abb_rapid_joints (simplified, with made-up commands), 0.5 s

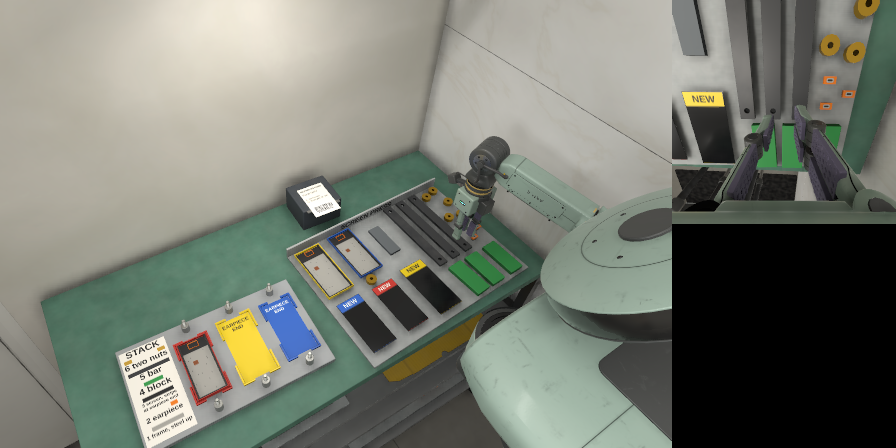R joints 94 97 -78 109 -79 99 14, 587 -285 94, 1 1 -100, 5 -100 -1, 26. Torso joints 588. Base. Camera 62 479 1021, 56 -39 -73, -53 -84 4
MoveAbsJ [93.9,96.6,-77.7,109.3,-79.1,98.7,14.3], v10, fine, tool0;
g_MoveTo 26.0;
Set_torso [587.8];
Set_base [0.0,0.0,0.0];

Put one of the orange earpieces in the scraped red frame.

MoveAbsJ [95.6,95.2,-80.5,100.3,-83.0,98.2,2.3], v200, fine, tool0;
Set_base [0.0,-0.1,0.0];
